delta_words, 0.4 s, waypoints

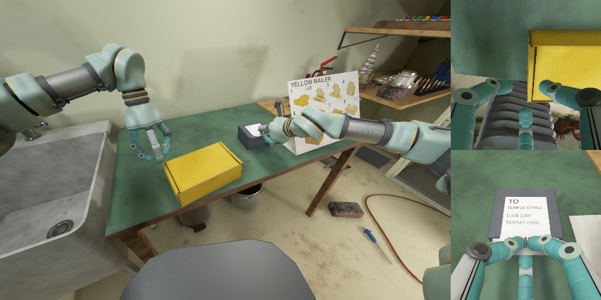R 162 356 541, -29 62 73, 92 39 3, 5, tips 0 -10 146, 9 5 145, -9 5 145. L -199 310 355, 17 95 -26, 47 15 87, 39, tips 0 28 147, 24 -14 147, -24 -14 147. Base. Head -7 39. Camera 450, 0 63 77, 100 0 0

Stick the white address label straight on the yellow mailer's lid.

R right 1 up 1 close 4t500506501i496498502m502498501 L near 1 open 1t500500500i500500500m500500500 B500500500
